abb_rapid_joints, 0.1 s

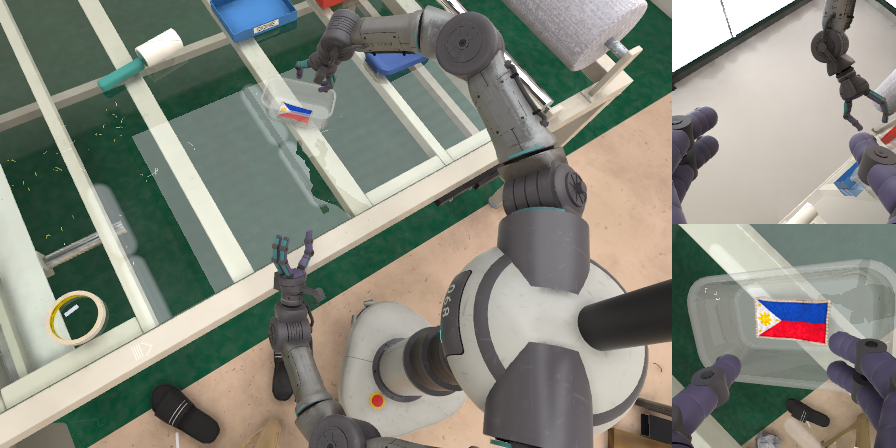R joints 121 52 20 63 123 42 -5, 420 -452 119, 33 -16 -93, -94 -2 -33, 39, tips 0 -26 96, 8 25 97, -8 25 97. L joints 51 9 89 59 37 -63 -121, 358 -94 147, 14 -81 56, -49 -55 -67, 60, tips 0 36 96, 8 -35 97, -8 -35 97. Torso joints 304. Camera 292 144 813, 1 -39 -92, -97 -22 8
T_ROB_R: MoveAbsJ [120.8,51.7,19.9,63.1,122.7,42.5,-5.2], vmax, fine, tool0;
T_ROB_R: g_MoveTo 39.3;
T_ROB_R: Set_thumb [0.0,-25.6,96.1];
T_ROB_R: Set_index [7.6,25.4,96.9];
T_ROB_R: Set_middle [-7.6,24.7,96.8];
T_ROB_L: MoveAbsJ [51.5,9.2,88.9,58.6,37.5,-63.1,-120.6], vmax, fine, tool0;
T_ROB_L: g_MoveTo 59.8;
T_ROB_L: Set_thumb [0.0,36.1,95.6];
T_ROB_L: Set_index [7.6,-34.9,96.7];
T_ROB_L: Set_middle [-7.6,-35.3,96.6];
Set_torso [303.7];

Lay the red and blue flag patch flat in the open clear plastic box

T_ROB_R: MoveAbsJ [130.6,52.6,17.0,67.9,120.1,47.4,-3.0], vmax, fine, tool0;
T_ROB_R: g_MoveTo 59.3;
T_ROB_R: Set_thumb [0.0,-36.0,96.1];
T_ROB_R: Set_index [7.6,35.5,96.9];
T_ROB_R: Set_middle [-7.6,35.0,96.8];
T_ROB_L: g_MoveTo 60.4;
T_ROB_L: Set_thumb [0.0,36.3,95.6];
T_ROB_L: Set_index [7.6,-35.1,96.6];
T_ROB_L: Set_middle [-7.6,-35.5,96.6];
